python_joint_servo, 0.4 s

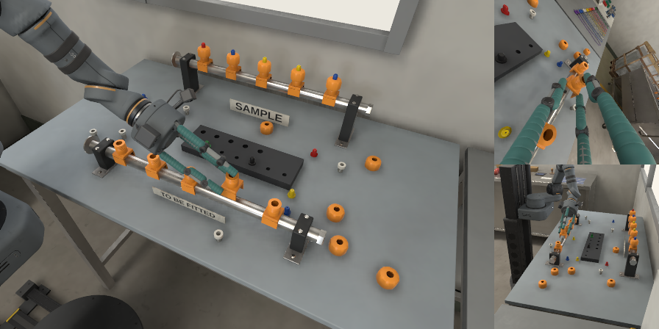R joints -40 90 26 126 -137 51 -129, 372 -391 119, 0 -89 -46, -1 -46 89, 43. Torso joints 676. Base. Camera -5 -618 600, 64 30 -71, 43 -90 1
arm.servo_j([-0.697, 1.570, 0.460, 2.195, -2.394, 0.883, -2.252])
arm.gripper.move(0.043)
torso.move(0.676)
base.move(0.000, 0.000, 0.000)

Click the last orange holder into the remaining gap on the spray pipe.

arm.servo_j([-0.699, 1.575, 0.466, 2.196, -2.402, 0.883, -2.243])
arm.gripper.move(0.030)
